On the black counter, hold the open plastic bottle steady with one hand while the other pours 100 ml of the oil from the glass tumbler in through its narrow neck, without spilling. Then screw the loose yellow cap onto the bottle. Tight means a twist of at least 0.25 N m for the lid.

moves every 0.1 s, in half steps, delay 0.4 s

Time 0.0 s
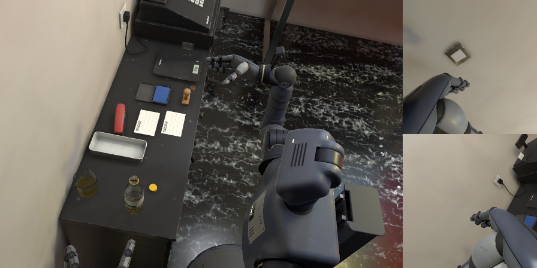C553 R543711468410509456457509590096t515488623i521606624m504606625r487607622l472604602e609784468 L475689312489501599598486511096t515512623i521394624m504394625r487393622l472396602e514766260

hold
R500496500 L500496500
R500488500e500488500 L500488500e500488500
R500476500e499476498 L500476500e500476500
R500464500e499464498 L502464499e500464500
R502454499e499454504 L502454499e497454499
R502446499e501446510 L500446500e495448497
R500452500e500452506 L500452500e497452499
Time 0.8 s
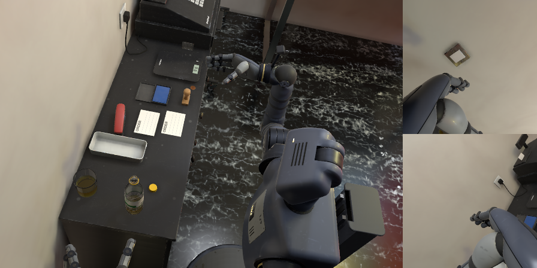C553 R543709468410509456457509590096t515488623i521606624m504606625r487607622l472604602e609783469 L475687312489501599598486511096t515512623i521394624m504394625r487393622l472396602e514765260

R500458500e500458500 L500458500e500458500
R500460500e499460498 L500460500e500460500
R500458500e500458500 L500458500e500458500
R500458500e500458500 L500458500e500458500
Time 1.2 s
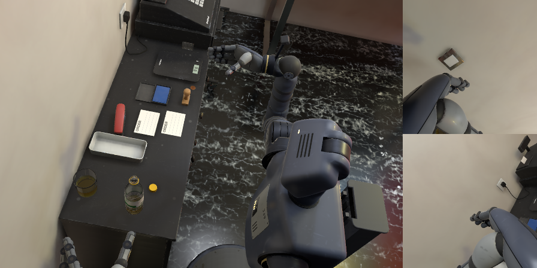C553 R543698468410509456457509590096t515488623i521606624m504606625r487607622l472604602e609774470 L475677312489501599598486511096t515512623i521394624m504394625r487393622l472396602e513755260

R500460500e499460498 L500460500e500460500
R500460500e499462498 L500460500e500460500
R500460500e499460498 L500460500e500460500
R500460500e501460497 L500460500e500460500
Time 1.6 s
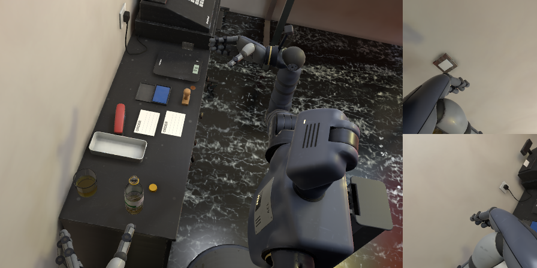C553 R543689468410509456457509590096t515488623i521606624m504606625r487607622l472604602e609762470 L475667312489501599598486511096t515512623i521394624m504394625r487393622l472396602e513744260

R500460500e499460498 L502460499e500460500
R500458500e500458500 L502456499e500458500
R500458500e500458500 L500458500e500458500
R500460500e501460497 L500460500e500460500
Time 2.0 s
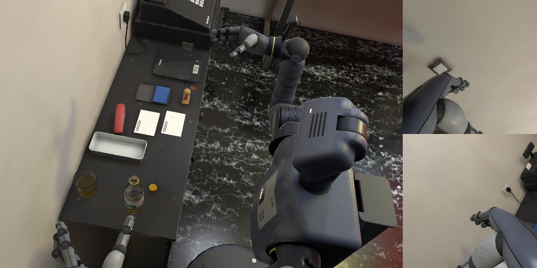C553 R543680468410509456457509590096t515488623i521606624m504606625r487607622l472604602e609754470 L475658312489501599598486511096t515512623i521394624m504394625r487393622l472396602e513735260

R500466500e499468492 L500468500e504468501
R502478499e500478487 L500478500e507478502
R502490499e499490492 L500490500
hold
